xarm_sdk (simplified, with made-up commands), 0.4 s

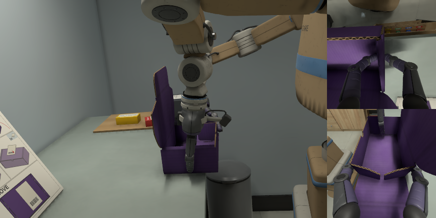R 405 -73 44, -16 83 -53, 99 17 -4, 126, tips 0 -71 146, 0 77 145. L 374 127 23, 15 -3 -99, -14 99 -5, 13, tips 0 14 143, 0 -16 145. Base. Camera 175 809 344, 34 -91 -24, -94 -32 -11
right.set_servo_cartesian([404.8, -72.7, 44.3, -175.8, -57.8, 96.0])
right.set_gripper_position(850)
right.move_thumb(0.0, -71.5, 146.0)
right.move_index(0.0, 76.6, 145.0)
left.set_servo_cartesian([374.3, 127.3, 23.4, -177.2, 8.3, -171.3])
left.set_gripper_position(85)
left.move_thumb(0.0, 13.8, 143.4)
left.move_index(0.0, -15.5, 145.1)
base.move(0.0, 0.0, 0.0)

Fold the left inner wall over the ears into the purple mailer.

right.set_servo_cartesian([404.9, -73.9, 44.1, -175.6, -57.7, 95.9])
right.set_gripper_position(773)
right.move_thumb(0.0, -49.4, 151.1)
right.move_index(0.0, 44.8, 152.7)
left.set_servo_cartesian([374.7, 127.0, 22.6, -180.1, 8.3, -171.8])
left.set_gripper_position(0)
left.move_thumb(0.0, -2.9, 135.5)
left.move_index(0.0, 14.7, 128.5)
base.move(0.1, 0.1, 0.0)
